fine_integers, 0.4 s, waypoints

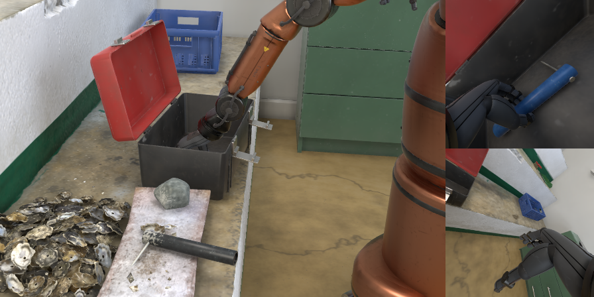R 399 -162 395, 0 0 -100, 100 0 0, 81, tips 13 -10 103, 18 89 104, 3 90 105, -11 90 102. L 536 413 21, 5 -14 -99, -75 -65 6, 26, tips 13 -18 105, 17 -57 105, 3 -57 105, -11 -58 102. Camera -572 1277 667, 70 -60 -39, -64 -76 3
39869,-16208,39503,-22214,-22215,9,8060,1253,-1035,10329,1775,8898,10428,330,8962,10528,-1055,8989,10218,53635,41251,2108,27597,-12551,1505,2605,1299,-1830,10455,1728,-5704,10540,317,-5686,10502,-1060,-5757,10203

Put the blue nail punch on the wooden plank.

39869,-16217,39501,-22215,-22216,6,8060,1251,-1032,10330,1776,8896,10428,329,8961,10529,-1056,8988,10219,53640,41263,2109,27598,-12553,1506,862,1297,-2249,10385,1729,-5271,10459,313,-5472,10433,-1074,-5447,10229
